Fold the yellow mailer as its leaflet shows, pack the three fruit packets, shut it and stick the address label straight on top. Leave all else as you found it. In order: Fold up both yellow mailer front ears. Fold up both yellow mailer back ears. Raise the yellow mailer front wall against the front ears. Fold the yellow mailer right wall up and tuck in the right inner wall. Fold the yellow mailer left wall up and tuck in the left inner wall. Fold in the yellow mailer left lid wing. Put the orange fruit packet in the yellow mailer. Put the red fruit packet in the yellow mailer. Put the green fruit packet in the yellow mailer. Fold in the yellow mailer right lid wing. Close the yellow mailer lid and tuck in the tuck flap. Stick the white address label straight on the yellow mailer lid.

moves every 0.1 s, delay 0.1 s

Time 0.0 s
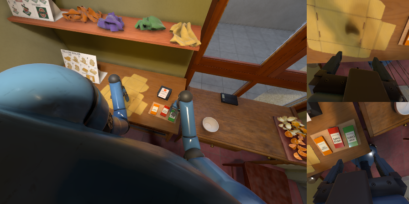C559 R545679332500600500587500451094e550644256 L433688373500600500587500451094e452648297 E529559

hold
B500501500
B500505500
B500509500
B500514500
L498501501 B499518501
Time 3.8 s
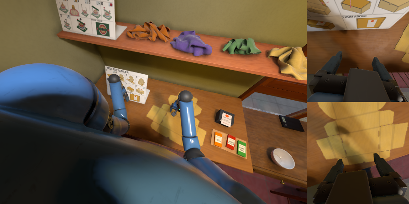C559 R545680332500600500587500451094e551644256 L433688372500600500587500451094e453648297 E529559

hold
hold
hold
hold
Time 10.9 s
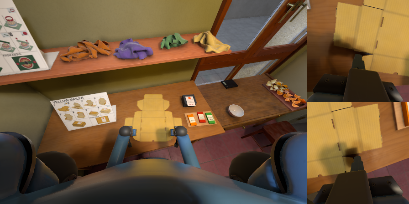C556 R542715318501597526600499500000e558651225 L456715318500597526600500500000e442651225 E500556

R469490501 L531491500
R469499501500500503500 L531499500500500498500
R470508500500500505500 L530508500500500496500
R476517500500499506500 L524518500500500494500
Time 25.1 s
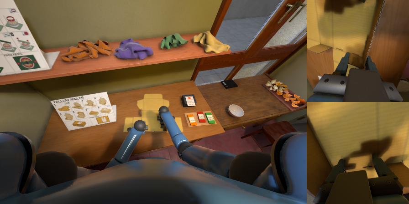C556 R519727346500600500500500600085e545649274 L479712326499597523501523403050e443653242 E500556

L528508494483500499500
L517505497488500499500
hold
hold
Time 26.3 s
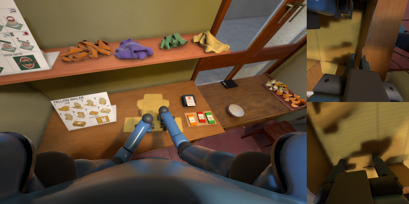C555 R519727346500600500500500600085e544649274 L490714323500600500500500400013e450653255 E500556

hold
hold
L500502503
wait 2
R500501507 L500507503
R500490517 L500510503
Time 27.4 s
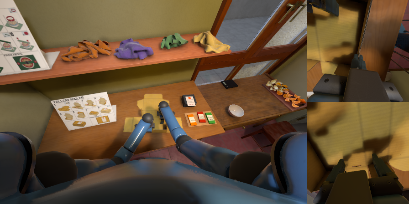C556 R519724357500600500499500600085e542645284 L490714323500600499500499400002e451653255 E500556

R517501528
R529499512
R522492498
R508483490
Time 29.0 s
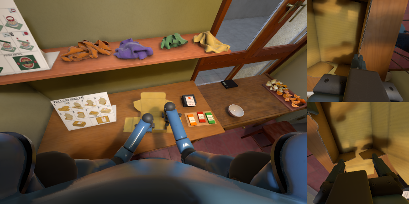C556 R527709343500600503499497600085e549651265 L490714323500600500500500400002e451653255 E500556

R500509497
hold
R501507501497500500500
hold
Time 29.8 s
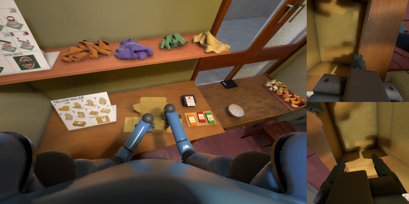C555 R527710340500600500499500600085e549652264 L490714324500600500500500400002e451653255 E500556

R500508493494500500500
hold
hold
hold
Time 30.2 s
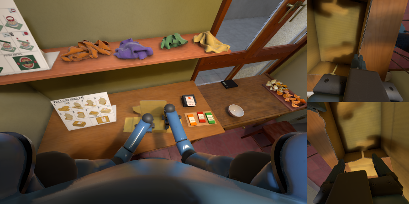C556 R527710338500600496499504600085e549652264 L490714323500600500500500400002e450653255 E500556

L500507502500500500540
L500502502500500500540
L500501502500500500540
L500498502500500500540
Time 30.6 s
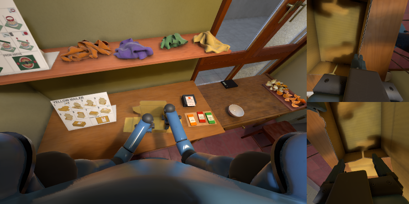C556 R527710338500600496499504600085e549652263 L490714323500600500500500400002e450653254 E500556

L499490501500500500530
R501507498 L499483501500499500500
L498480501500496500500
L496481503500491500500
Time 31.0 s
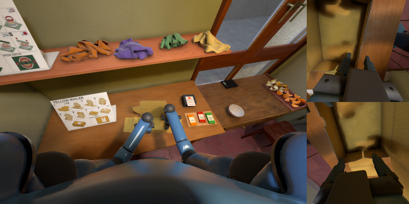C556 R527710337500600496499504600086e549652263 L490710323500600500501500400042e450653254 E500556

L492483507500482500500
L489486510500474500500
L487491512499471500500
L486495514499471500500
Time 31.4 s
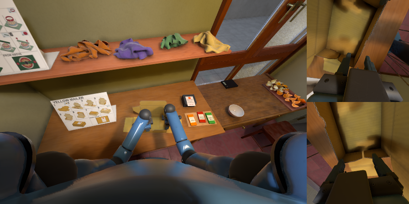C556 R527710337500600496500504600086e549652263 L486702325500600500527500404044e450653255 E500556

L485497515500472501500
L485498516500471501500
L485499515500471500500
L485499515500471500500
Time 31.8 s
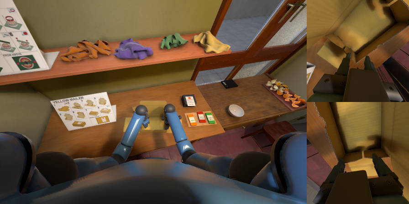C556 R527710337500600496500504600086e549652263 L480700331500600500566500425044e451652258 E500556

L485501515500471500500
L486504515500471500500
L488509513500471500500
L491514511500472501500
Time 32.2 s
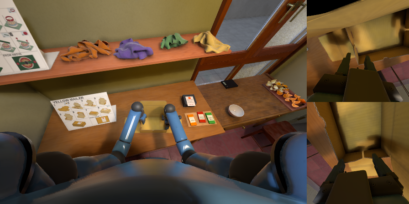C556 R527710337500600496500504600086e549652263 L473700337501600500592499461044e450652262 E500556

L495518507500476501500
L498520504500481500500
L500522503500489500500
L501522503
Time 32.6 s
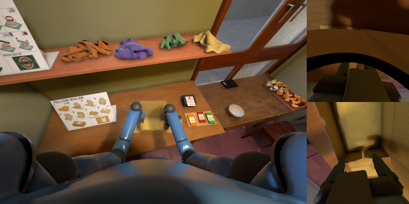C556 R527710337500600496500504600086e549652263 L470708341500600500600500497044e450651264 E500556

L501521502
L500521502
L500521503
L500520503
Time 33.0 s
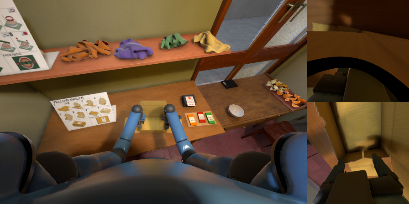C556 R527710337500600496500504600086e549652263 L470717341500600500600500500044e451651265 E500556

L500518502
L500516501
L501515501
L501514501
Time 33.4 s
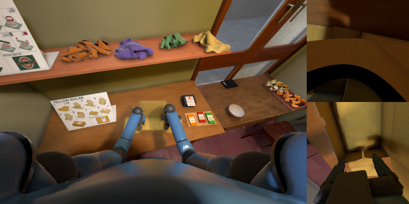C556 R527710337500600496499504600086e549652263 L470726342500600500600500500044e451651266 E500556

L500508501
hold
hold
L500508500500500500460
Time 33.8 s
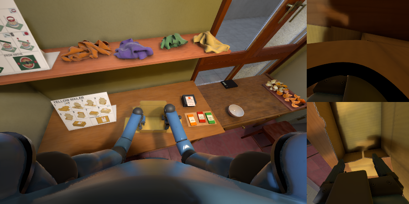C556 R527711338500600496500504600086e549652264 L470727343500600500600500500044e451651268 E500556

L500508500500500500460
L500508500500500500460
hold
L500508500500500500465
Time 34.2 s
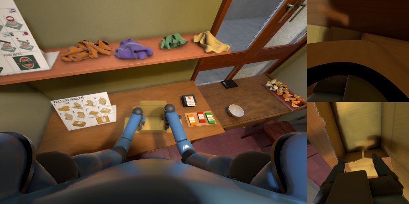C556 R527710338500600496499504600086e549652264 L470727343500600500600500500035e451651268 E500556

hold
hold
hold
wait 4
R502493499498501500460
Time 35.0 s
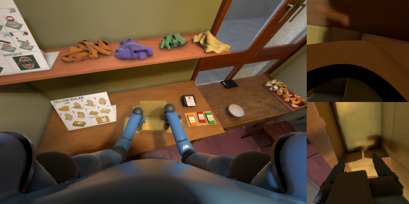C556 R527710338500600496499504600086e549652264 L470727343500600500600500500006e451651268 E500556

R506480499498503500460
R515478503499513499460
R524485505500525499500
R529494506501530499500
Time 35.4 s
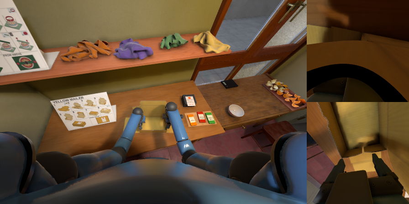C556 R530704337500600495509505599085e550652263 L470727342500600500600500500006e451651267 E500556

R531501506501530499460
R532504507500529499460
R533504507500529499470
R532504506501530499500
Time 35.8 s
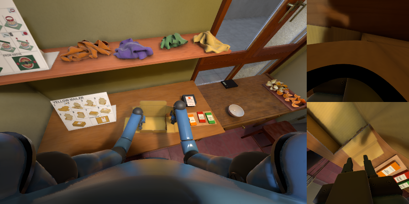C556 R544703339498600496552504585028e552652263 L470727342500600500600500500006e451651267 E500556

R531505505501530498500
R531510505501530498500
R529514504501529499500
R527518502501529499500
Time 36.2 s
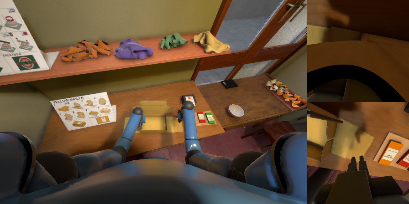C556 R558705341499600498585502553012e554652263 L470727342500600500600500500006e451651267 E500556

R525522502501529499500
R523523501500527499500
R521523501500522499500
R512526501501513499500
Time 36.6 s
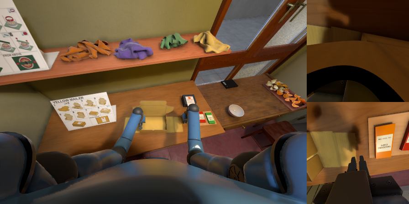C556 R569714342499600500599501512012e556652264 L470727342500600500600500500006e451651267 E500556

R502527500
R498520500
R497512501 L499508498500500499500
R496507501 L499508499500500497500
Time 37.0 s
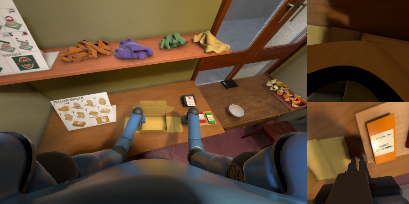C556 R572725341500600500600500500012e557651264 L470727342500600500600500500006e451651267 E500556

R495504501 L500508499500500494500
R493501501
R492500501
R493498501 L499508498500500501500
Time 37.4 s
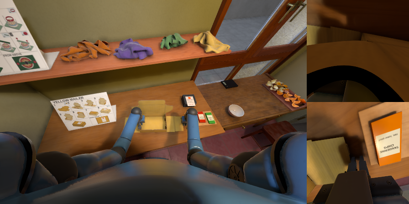C556 R570727342500600501600500500012e557651265 L470727343505600500600495500006e450651267 E500556

R491495501 L500508498500500503500
R487489500 L500509498500500503500
R485483500499500502500 L501509498500500501500
R483480500499500507500
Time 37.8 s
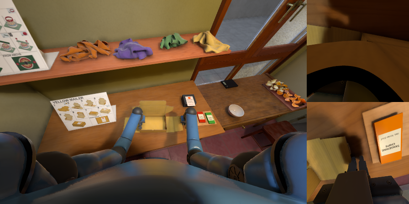C556 R567724342501600501600499501011e555652264 L470727343500600500600500501006e450651267 E500556

R481481501500500513500
R478484501500500517500
R477488501500500517500
R480498501499500517500
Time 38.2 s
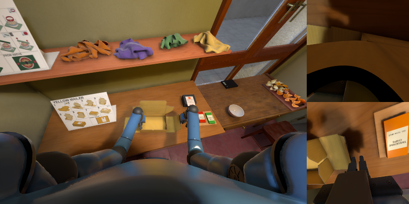C556 R561715342484599500599516501012e556652263 L470727343500600500600500501006e451651268 E500556

R483507501499500516500
R488513501500500512500
R493515501500501508500
R496510501500500505500
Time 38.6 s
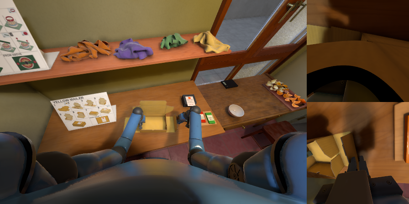C556 R553717342463593500593537501012e558651265 L470727343500600500600500501006e451651268 E500556

R498504501
R499502501500500500500
hold
hold
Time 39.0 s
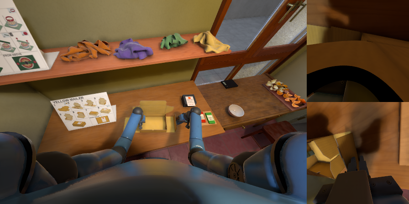C556 R553719342459591500591541501012e558651266 L470727343500600500600500501006e451651268 E500556

hold
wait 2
R500493501500500500538
R499484501
R488480501
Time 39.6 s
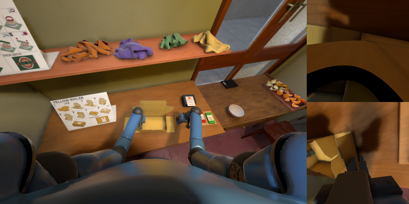C556 R553717341459591500591541500012e558651265 L470727343500600500600500501006e451651267 E500556

R475480501
R467484501
R464490501
R465497501500500499500
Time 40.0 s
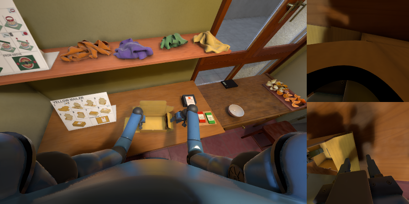C556 R542709342459591500591541501050e556652263 L470727343500600500600500501006e451651268 E500556

R467502501500500497500
R466504501500500495500
R467507501500500492500
R480510501500500486500
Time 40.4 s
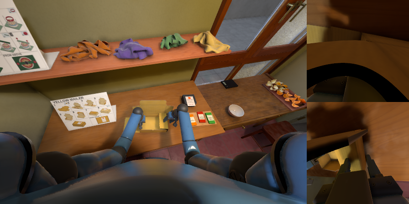C556 R527709342465594500594535501050e553652262 L470727343500600500600500501006e451651268 E500556

R495513501500500481500
R507514503505501479500
R513513504510501479500
R510508504508501486500
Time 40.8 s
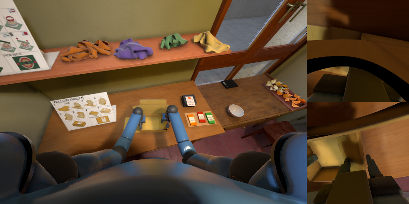C556 R525713342491599506600509501051e550652262 L471727343500600500600500501006e451651268 E500556

R506504503
hold
hold
hold
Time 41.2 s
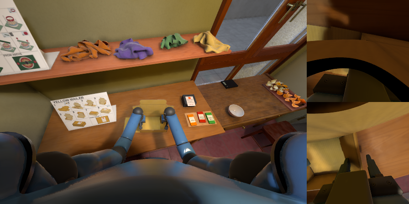C556 R527714342499599510600501500050e550652260 L471727343500600500600500501006e451651268 E500556

R503507509509499496484
R504512515518499494500
R504515516520499494500
R504515517521499493500
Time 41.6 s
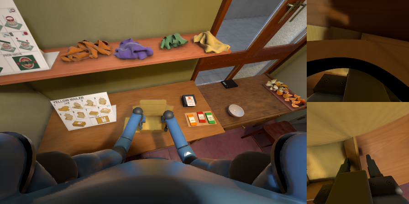C556 R527717346504596527600496501043e551653256 L471727343500600500600500501006e451651268 E500556

R505515518521499493500
R506515516519499493500
R504510511512499496500
R504506505505499498500
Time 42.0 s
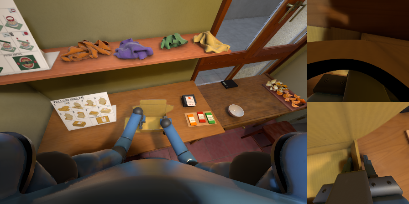C556 R528722352511584553599487500035e552653250 L471727343500600500600500501006e451651268 E500556

R504503503
hold
R504503502500500499481
hold
hold
